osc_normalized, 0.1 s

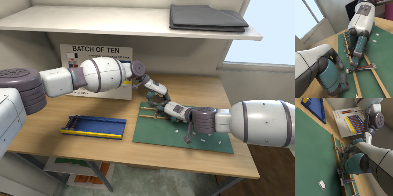R 670 -130 17, 45 -7 -89, 61 75 25, 0, tips 44 96 117, 39 137 149, 7 50 80. L 747 -67 12, -14 -7 -99, -3 100 -6, 4, tips 24 -40 134, 26 -76 135, 9 -53 89. Base. Head 0 46. Camera 200 0 630, 70 0 -71, 0 -100 0

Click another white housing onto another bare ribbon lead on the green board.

[0.003, 0.003, 0.001, 0.000, 0.000, 0.000, 1.00, 0.000, 0.000, 0.000, 0.000, 0.000, 0.000, 0.000, 0.000, 0.000, -0.018, 0.001, -0.005, 0.027, 0.109, -0.173, 0.83, 0.000, 0.000, 0.000, 0.000, 0.000, 0.000, 0.000, 0.000, 0.000, 0.000, 0.000, 0.000, 0.000, 0.000]
